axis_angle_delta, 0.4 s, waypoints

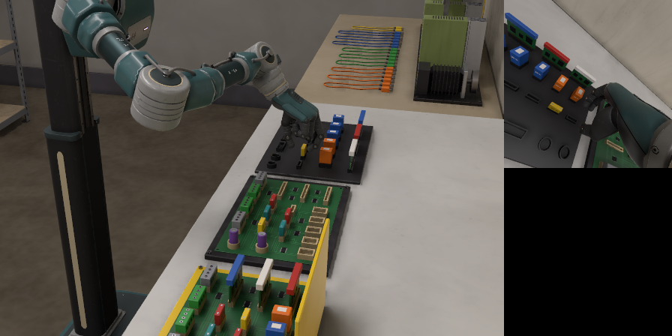R 531 -43 73, 0 1 -100, 100 0 0, 30, tips 14 24 124, 24 69 125, 6 69 125, -10 40 66, -22 39 59. Base. Camera 791 -1431 697, -24 87 -44, 96 26 0

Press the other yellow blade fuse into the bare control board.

position: -0.6 5.9 -0.6; rotation: 0.08 0.06 0.99 0.5; thumb: 0.0 0.0 0.0; index: 0.0 0.0 0.0; middle: 0.0 0.0 0.0; ring: 0.0 0.0 0.0; little: 0.0 0.0 0.0
base: 0.0 0.0 0.0
